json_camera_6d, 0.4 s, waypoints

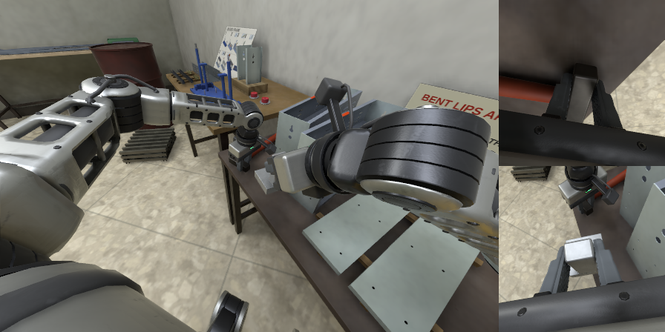R 58 -4 322, -31 0 95, 92 -27 30, 30. L -23 -3 611, -12 64 76, -69 50 -53, 26. Base. Camera 423, 0 -74 -67
{"right": {"position": [0.058, -0.004, 0.322], "rotation": [-0.256, -0.963, -0.082, 0.916, -0.269, 0.298], "gripper": 0.030}, "left": {"position": [-0.023, -0.003, 0.611], "rotation": [0.719, 0.582, -0.381, -0.686, 0.502, -0.528], "gripper": 0.026}, "base": [0.000, 0.000, 0.000]}

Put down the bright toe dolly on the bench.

{"right": {"position": [0.075, 0.034, 0.406], "rotation": [-0.211, -0.975, -0.069, 0.943, -0.222, 0.249], "gripper": 0.000}, "left": {"position": [-0.023, 0.001, 0.613], "rotation": [0.719, 0.579, -0.384, -0.686, 0.504, -0.525], "gripper": 0.050}, "base": [0.000, 0.000, 0.000]}
